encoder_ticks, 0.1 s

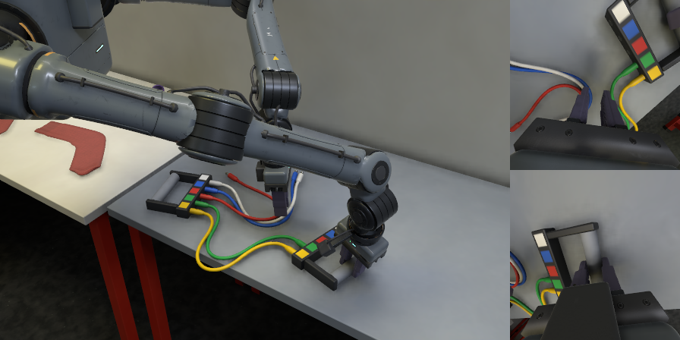R joints 76 2 -122 35 -49 32 92, 598 -77 822, -9 28 -95, 68 -68 -26, 27. L joints 83 15 -115 93 -63 -12 -16, 443 55 867, 7 -1 -100, -6 -100 1, 25. Torso joints 488. Base. Camera 496 -876 1589, -10 83 -55, 100 9 -4
2909,2075,657,2451,1485,2412,3091,27,2998,2221,744,3111,1336,1915,1868,25,488,0,0,2048

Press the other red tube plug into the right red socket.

2908,2074,656,2447,1485,2419,3091,0,2970,2278,775,3172,1288,1865,2109,25,488,0,0,2048
